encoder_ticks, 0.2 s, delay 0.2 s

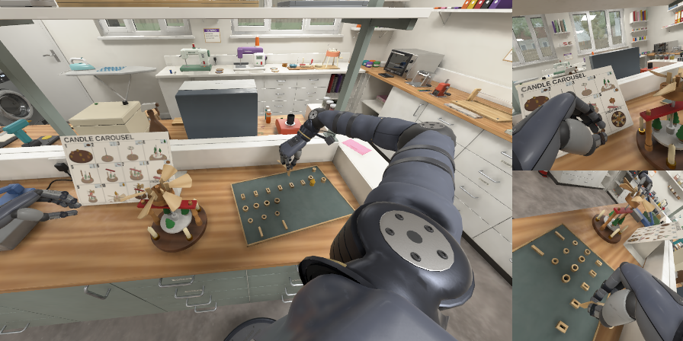R joints 91 87 -104 80 129 -71 -88, 428 -516 150, 1 -4 -100, 34 94 -3, 0, tips 15 36 125, 17 50 125, 7 45 63, -10 43 56, -22 42 51. L joints 65 33 -53 52 122 -61 -42, 685 152 212, -9 -62 -78, -69 60 -40, 5, tips 15 -37 125, 21 -57 126, 4 -57 126, -12 -57 122, -28 -60 109. Torso joints 780. Base. Head -41 43. Camera 112 -55 636, 55 -48 -68, -66 -75 0
3083,3038,866,2958,3510,1236,1047,0,15,36,125,17,50,125,7,45,63,-10,43,56,-22,42,51,2783,2418,1441,2636,3439,1353,1575,5,15,-37,125,21,-57,126,4,-57,126,-12,-57,122,-28,-60,109,780,0,0,2048,1577,2537

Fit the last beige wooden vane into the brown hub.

3114,2995,929,3082,3461,1233,1191,0,16,46,121,18,43,122,7,45,63,-10,43,56,-22,42,50,2783,2417,1441,2634,3439,1352,1574,5,15,-36,125,21,-57,126,4,-57,126,-12,-57,122,-28,-59,109,780,0,0,2048,1578,2537
